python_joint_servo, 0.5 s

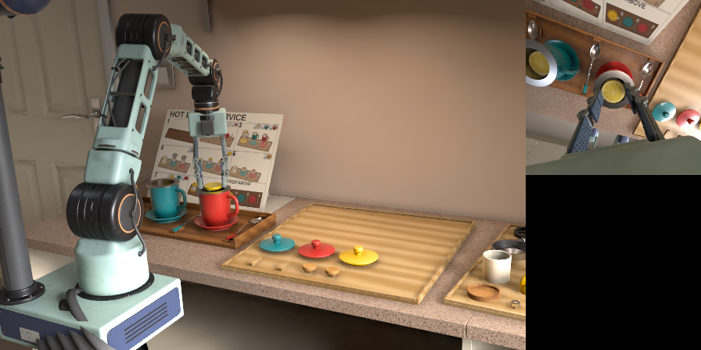R joints -8 28 8 86 -4 66 -17, 546 124 942, -1 0 -100, 55 -83 -1, 48. Torso joints 259. Base. Camera -829 -866 1411, 82 50 -27, 50 -86 -6
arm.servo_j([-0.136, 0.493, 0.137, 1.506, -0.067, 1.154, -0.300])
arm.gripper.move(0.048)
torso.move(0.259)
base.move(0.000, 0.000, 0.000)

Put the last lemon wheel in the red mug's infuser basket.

arm.gripper.move(0.060)
